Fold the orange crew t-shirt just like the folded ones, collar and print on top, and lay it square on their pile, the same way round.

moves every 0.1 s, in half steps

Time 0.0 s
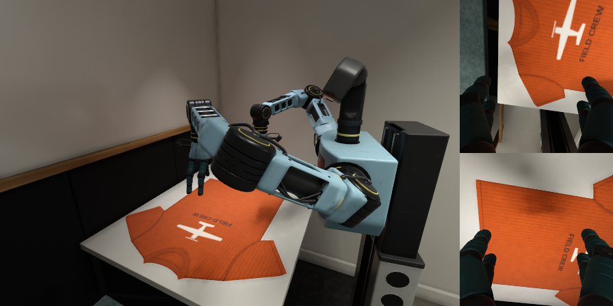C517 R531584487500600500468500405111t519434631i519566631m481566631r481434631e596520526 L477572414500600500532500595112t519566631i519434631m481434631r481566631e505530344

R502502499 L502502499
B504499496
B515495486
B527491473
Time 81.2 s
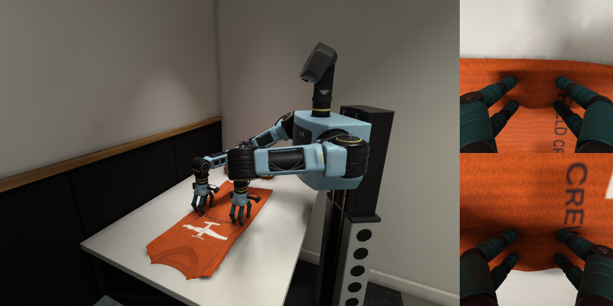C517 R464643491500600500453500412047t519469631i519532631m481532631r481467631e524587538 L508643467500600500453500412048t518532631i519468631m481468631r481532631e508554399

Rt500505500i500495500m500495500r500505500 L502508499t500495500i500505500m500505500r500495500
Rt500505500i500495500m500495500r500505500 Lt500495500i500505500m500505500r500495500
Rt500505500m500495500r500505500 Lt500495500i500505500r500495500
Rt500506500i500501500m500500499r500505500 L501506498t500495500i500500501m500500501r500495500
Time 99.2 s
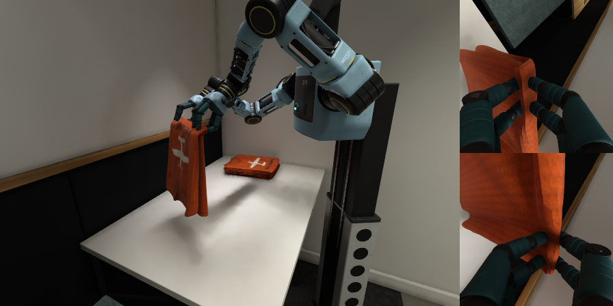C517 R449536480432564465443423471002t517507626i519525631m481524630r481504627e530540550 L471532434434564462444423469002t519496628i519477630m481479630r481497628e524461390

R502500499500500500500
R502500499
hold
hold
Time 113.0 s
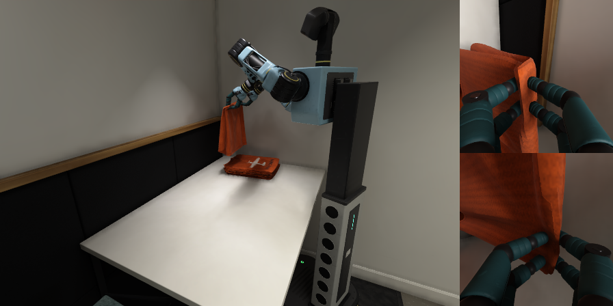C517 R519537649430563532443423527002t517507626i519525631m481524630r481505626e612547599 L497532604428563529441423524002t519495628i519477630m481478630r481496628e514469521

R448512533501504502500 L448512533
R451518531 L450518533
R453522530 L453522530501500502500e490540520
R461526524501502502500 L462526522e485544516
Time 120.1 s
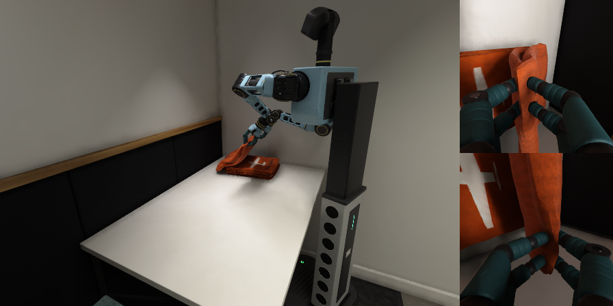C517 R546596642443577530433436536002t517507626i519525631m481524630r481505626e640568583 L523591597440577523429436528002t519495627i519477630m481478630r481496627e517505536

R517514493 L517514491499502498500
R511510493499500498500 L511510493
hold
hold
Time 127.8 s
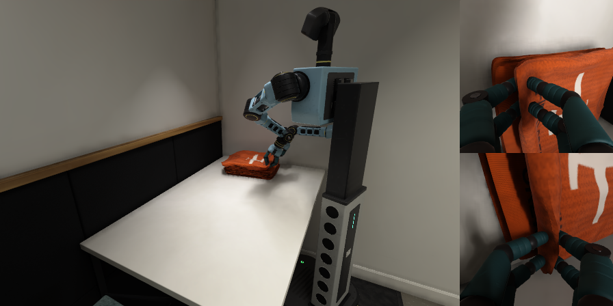C517 R579626629457587524424451542002t518507626i519525631m481524630r481505627e664569570 L555623584455587518419451533002t519494627i519477630m481478630r481495627e529534536

R506504495 L506504495
R508506494 L508508494
R512508493501500498500 L511510493498500499500e504514495
R514508494 L513510491e503520490
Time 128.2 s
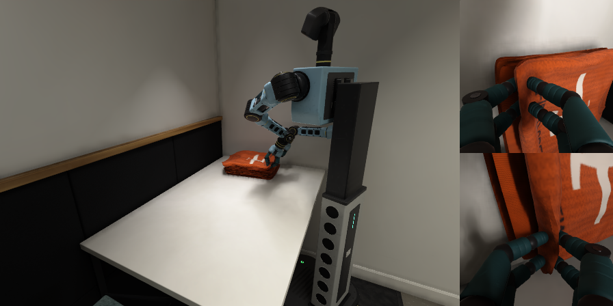C517 R581627628457587524424451542002t518507626i519525631m481524630r481505627e664569569 L557624584455588518419452533002t519494627i519477630m481478630r481495627e530535536

R514508494 L513510491e503520490
R515508492 L513508491
R515508492 L513508491
R513506491 L512506493
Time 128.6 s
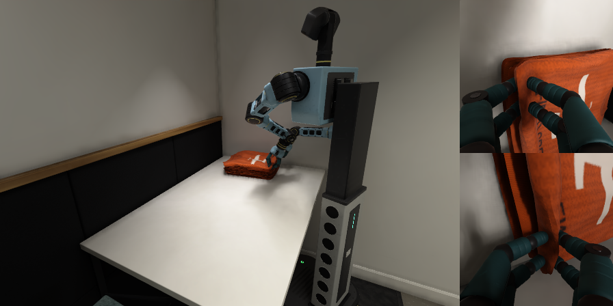C517 R583628627457587524424451542002t518507626i519525631m481524630r481505627e666569568 L559625583455588518419452533002t519494627i519477630m481478630r481495627e531538534

R511506493 L510504495
hold
L503502497
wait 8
R501502498t501520484i500456473m500457473r500531470 Lt499479483i500543474m500542474r500469470
R501500498t501501497i500470487m500471487r500513489 Lt499497496i500528488m500527488r500487489
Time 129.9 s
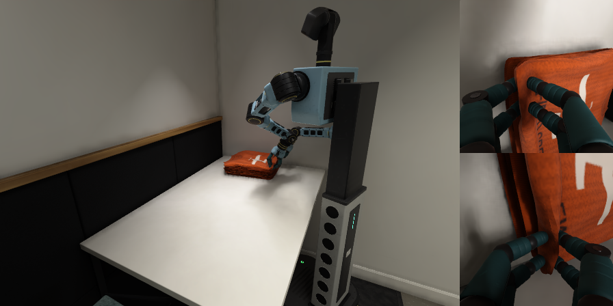C517 R584628627457587524424451542002t518507626i519525631m481524630r481505627e668569567 L560625582455588518419452533002t519494627i519477630m481478630r481495627e532538534

Rt501471505i500498499m500500499r500477504 Lt499527505i500499500m500499500r500523504
R501500498t501454505i500516501m500517501r500455505 Lt499545504i500482501m500481501r500545504
R501498498t500456502i500524501m500522501r500453502 L501502496t500544503i500477502m500477501r500548503
Ri500523501m500522501 L501502496t500529499i500480501
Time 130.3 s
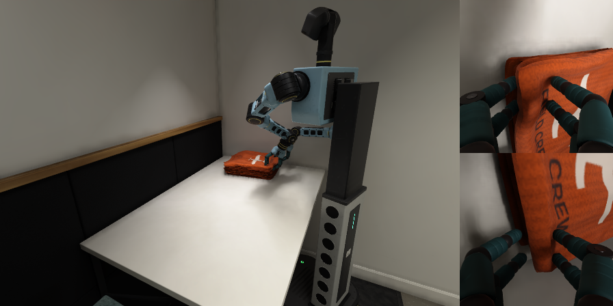C517 R584628627458587524423452542050t519467632i519533631m481534631r481471632e668569568 L560625582455588518419452533051t519533632i519466631m481466631r481529632e532538534

R499498498t500490499i500510500m500510500r500486499 L501502496t500510499i500491500m500491500r500514499
R499498498t500499500i500502500m500502500r500497500 L503502497t500501500m500498500r500503500
R499498498 L505500497r500499500
R499496498r500502500 L506500495
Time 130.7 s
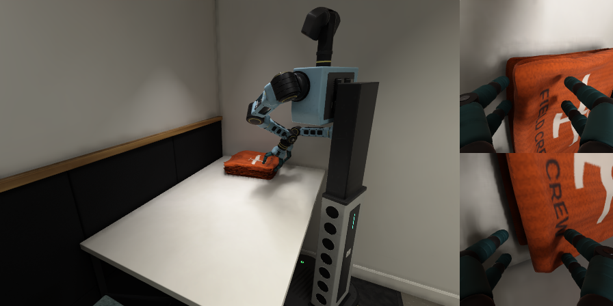C517 R584628627458588524423452542069t519457631i519543631m481543631r481457631e668569568 L561625582455588518419452533069t519543631i519458631m481458631r481543631e532538534

L506500495r500499500
Rr500501500 L506500495
R499498498 L506500495
L506498495
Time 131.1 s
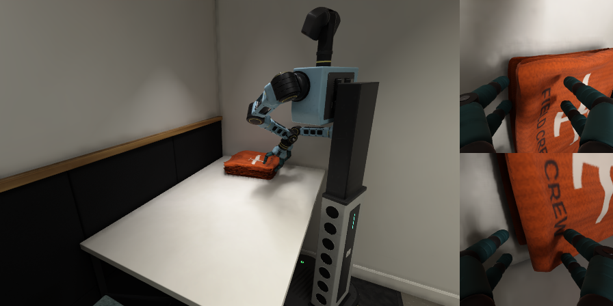C517 R584627627458588524423452542069t519458631i519543631m481543631r481458631e668569568 L561625582455588518419452533069t519542631i519458631m481458631r481543631e532538534

R501498498 L506498495
R501498498 L506498495
R501498498
R501496498 L503498497
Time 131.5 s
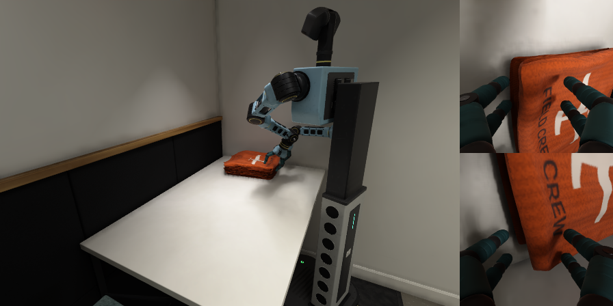C517 R584627627458588524423452542069t519458631i519543631m481543631r481458631e668569568 L562625581455588518419452533069t519542631i519458631m481458631r481542631e533538535

R501496496 L503498497
R503494497 L503496497
R506488495 L506490495
R508482494 L506484495
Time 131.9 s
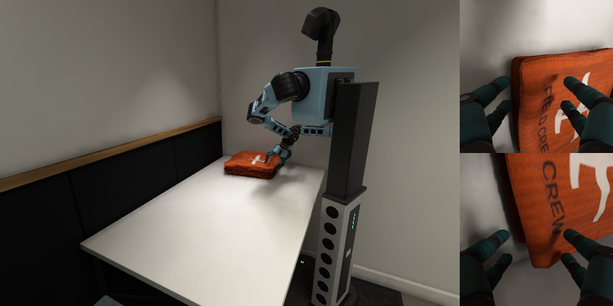C517 R585625627458588524423452542069t519458631i519543631m481543631r481458631e668568568 L563624581455588518419452533069t519542631i519458631m481458631r481542631e532538535

R511474493 L508476494
R512468493 L508468494
R511462491 L511464493
R512460489 L513460491
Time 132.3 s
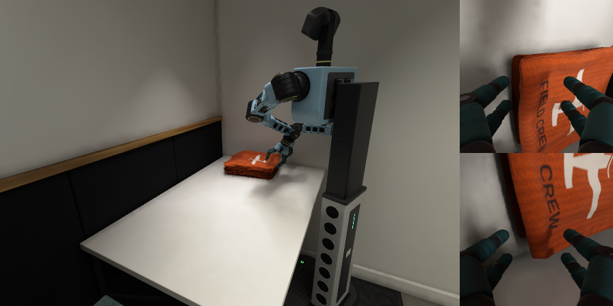C517 R586620626458587524423452542069t519458631i519543631m481543631r481458631e671567567 L564618581455588518419452533069t519542631i519458631m481458631r481542631e531536535

R510460486 L513460491
R510464486 L511462493
R505474489 L506474495
hold
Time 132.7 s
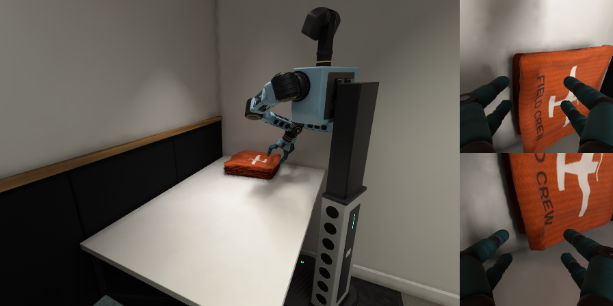C517 R588614624458587524423452542069t519458631i519543631m481543631r481458631e674566567 L566612580455588518419452533069t519542631i519458631m481458631r481542631e530533536

R501496496
hold
L501502496
hold
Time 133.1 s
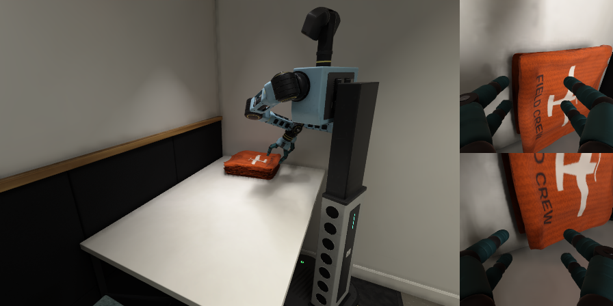C517 R588613624458588524423452542069t519458631i519543631m481543631r481458631e674566567 L566611580455588518419452533069t519542631i519458631m481458631r481542631e530533536

R499498496t500488500i500512500m500512500r500488500 L501498496t500512500i500488500m500488500r500512500
R497494495t500477500i500523500m500524500r500476500 L499492496t500524500i500476500m500476500r500524500
R495484496498498499500i500522500m500522500 L495482494501500498500r500522500
R493472496499496498500t500487500 L492468493499500496500i500486499
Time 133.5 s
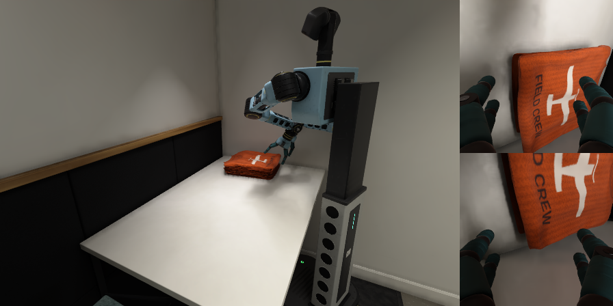C517 R588611623458588523423452542110t519436631i519563632m481563632r481437632e674566567 L566609579456588518418452533112t519565632i519437632m481437632r481563632e529532536

R489460495499494498500t500496500 L488454490499500496500
R486450492499494498500 L483442489497500495500
R484442489499494498500 L479436485498500493500
R481438488499494496500 L471432485498500493500
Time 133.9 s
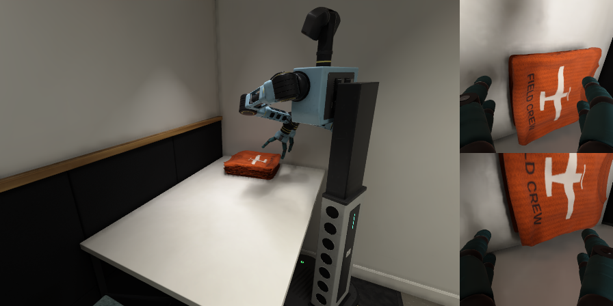C517 R586602622458589521421454540111t519434631i519566631m481566631r481434631e673565571 L563599578459590517417456534112t519567631i519434631m481434631r481566631e523527535

R477436487499492496500 L470432483498500493500
R475436486497492495500 L465436483498500493500
R474438484497492495500 L461440482496500493500
R472440483497490497500 L458444481496500493500
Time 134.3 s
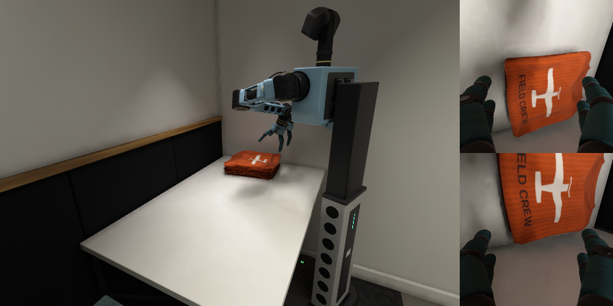C517 R581592620460590518418456537111t519434631i519566631m481566631r481434631e669565576 L558588575464592516415460535112t519567631i519434631m481434631r481566631e513521531

R470440483499490498500 L453448482496500493500
R468442482499490498500 L449450481496500493500
R466442479499490496500 L445452481496498493500
R463444478499490496500 L439454482497498491500
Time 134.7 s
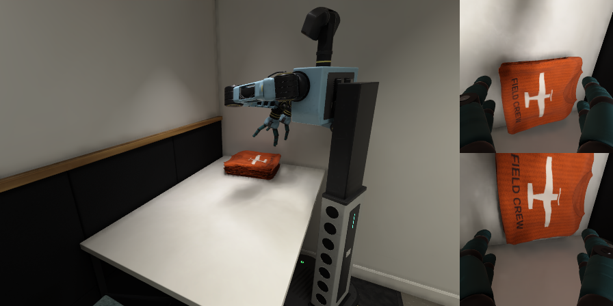C517 R577583618461591515415458533111t519434631i519566631m481566631r481434631e662565583 L550580573468594514413465535112t519567631i519434631m481434631r481566631e504516525

R459446475499488496500 L434456482497500491500
R457448475499488496500 L429458481497500491500
R456448472499490498500 L427462480496500493500e456464439
R457450475499490498500e440482540 L427466480496500493500e460470438
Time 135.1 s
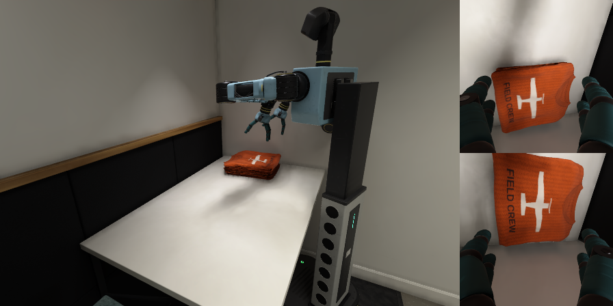C517 R569573614462592512412460527111t519434631i519566631m481566631r481434631e652564589 L538573570473596512411471536112t519567631i519434631m481434631r481566631e495512514

R459458475499490498500e450472548 L430472481496500493500
R465464479499492498500e460466551 L438478484
R472472483499494498500e470468543 L450484487497500495500
R481480488e479474534 L465490492
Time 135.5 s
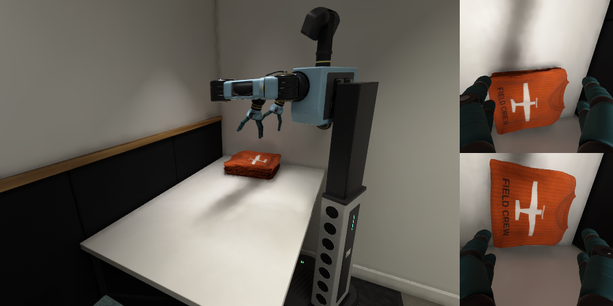C517 R562566610464593510410462523111t519434631i519566631m481566631r481434631e645560596 L526568567477597510410475537112t519567631i519434631m481434631r481566631e490508505

R490490491e487482521 L479494494
R495496494498498499500
hold
L501502498
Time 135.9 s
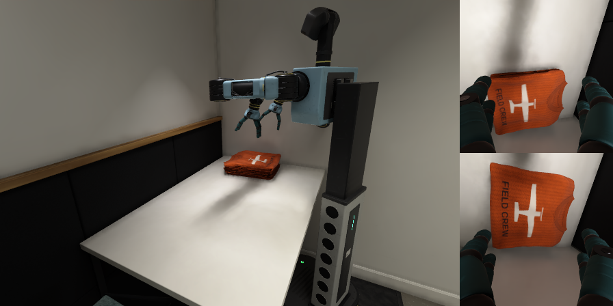C517 R561565610464593509410463523111t519434631i519566631m481566631r481434631e644558599 L524567567478597510410476537112t519567631i519434631m481434631r481566631e489508502

R502502499
hold
hold
hold
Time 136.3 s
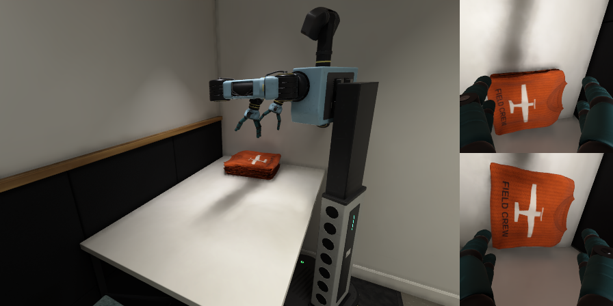C517 R561565610464593509410463522111t519434631i519566631m481566631r481434631e644558599 L524567567478597509410476537112t519567631i519434631m481434631r481566631e489508502

hold
R502502499
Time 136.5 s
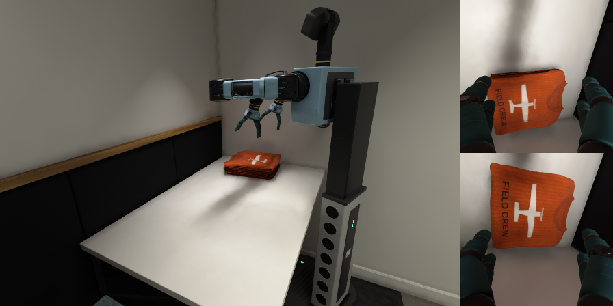C517 R561565610464593509410463522111t519434631i519566631m481566631r481434631e644558599 L524567567478597509410476537112t519567631i519434631m481434631r481566631e489508502

hold
hold
hold
hold
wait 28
done
